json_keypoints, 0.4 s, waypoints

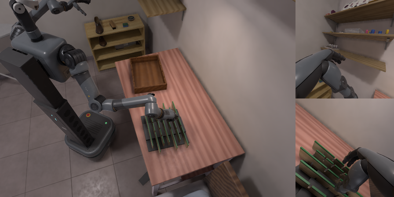R 105 -795 162, 3 -5 -100, 66 -75 6, 62, tips 17 6 124, 27 84 125, 6 85 125, -13 40 67. L 556 64 498, 40 -74 -54, -90 -21 -38, 96, tips 17 13 122, 29 -106 123, 6 -107 125, -18 -107 121. Base. Camera -440 -927 1187, 51 26 -82, 43 -90 -2
{"right": {"points": [100.7, -789.4, 281.9, 77.7, -764.3, 159.8, 132.0, -825.4, 164.4], "thumb": [17.1, 6.1, 123.9], "index": [26.9, 84.0, 124.8], "middle": [5.6, 84.9, 124.6], "ring": [-13.1, 40.2, 67.0]}, "left": {"points": [507.5, 153.0, 563.3, 503.6, 52.0, 476.3, 608.0, 76.7, 520.4], "thumb": [16.8, 12.6, 122.0], "index": [29.1, -106.0, 123.5], "middle": [5.6, -106.9, 124.6], "ring": [-18.0, -107.0, 121.0]}, "base": [0.0, 0.0, 0.000]}

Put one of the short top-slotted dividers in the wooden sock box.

{"right": {"points": [127.2, -818.7, 249.5, 114.9, -806.2, 128.2, 147.7, -843.3, 131.2], "thumb": [17.1, 22.0, 123.9], "index": [25.2, 63.9, 124.9], "middle": [5.6, 65.6, 124.7], "ring": [-13.0, 40.2, 66.9]}, "left": {"points": [507.4, 153.2, 563.3, 503.6, 52.2, 476.3, 608.0, 77.0, 520.3]}}
